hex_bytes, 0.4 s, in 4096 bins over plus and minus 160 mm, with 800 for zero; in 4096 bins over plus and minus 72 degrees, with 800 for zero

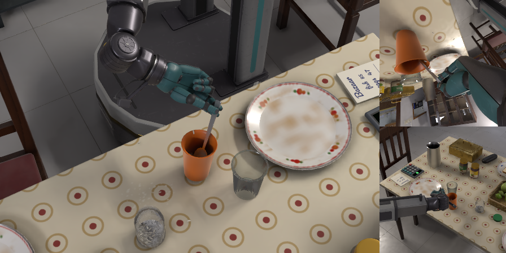R 49 1088 777, 80 4 -60, 37 76 54, 0, tips 15 43 122, 23 58 122, 6 52 123, -8 29 64, -17 31 57. Camera 1243, 0 83 56, 100 0 0

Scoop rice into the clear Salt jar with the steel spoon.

6DBAE17478607562F0FFF800800800800800800800800800800800800800800800
